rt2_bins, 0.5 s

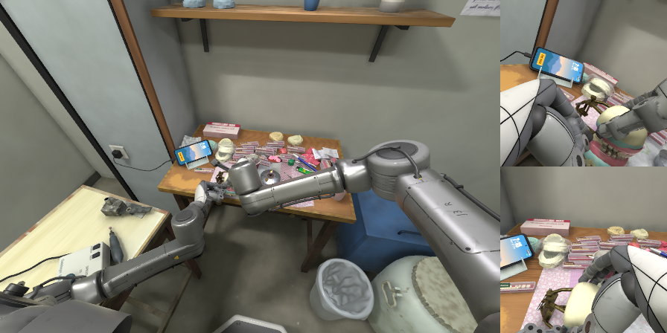R 601 181 77, 14 49 -86, 96 -27 0, 64, tips 12 12 134, 25 90 135, 7 93 135, -12 87 131. L 575 207 34, 67 -55 -50, -66 -75 -6, 0, tips 22 -48 87, 19 -52 134, 7 -47 81, -10 -44 71. Camera 129 15 628, 69 14 -71, 19 -98 0

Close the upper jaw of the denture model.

0 128 127 123 128 128 128 137 129 135 126 128 123 127 128 126 127 128 127 128 128 128 128 128 128 128 255 128 128 128 128 128 128 128 128 128 128 128 128
